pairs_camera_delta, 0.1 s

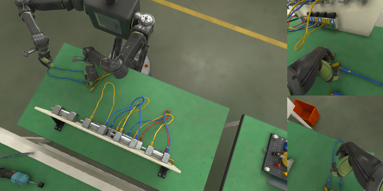R -592 -170 1184, 33 72 61, -77 -17 62, 15, tips 17 26 107, 17 68 107, 7 43 74, -10 40 66, -22 39 59. L -391 -95 1289, -44 43 79, -46 -86 21, 14, tips 17 -26 106, 17 -68 107, 6 -44 74, -10 -40 66, -22 -39 60. Base. Camera 2110, 0 -24 -97

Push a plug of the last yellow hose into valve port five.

R: position x=+1 y=+0 z=-1 grip=+1 thumb thumb_x=+0 thumb_y=-1 thumb_z=+0 index index_x=+0 index_y=+1 index_z=+0 middle middle_x=+0 middle_y=+0 middle_z=+0 ring ring_x=+0 ring_y=+0 ring_z=+0 little little_x=+1 little_y=+0 little_z=+0 | L: position x=+0 y=+2 z=+10 rotation rx=-0.2 ry=+0.1 rz=+0.5 grip=-1 thumb thumb_x=-1 thumb_y=+0 thumb_z=+0 index index_x=+0 index_y=+0 index_z=+0 middle middle_x=+0 middle_y=+0 middle_z=+0 ring ring_x=+0 ring_y=+0 ring_z=+0 little little_x=+0 little_y=+0 little_z=+0
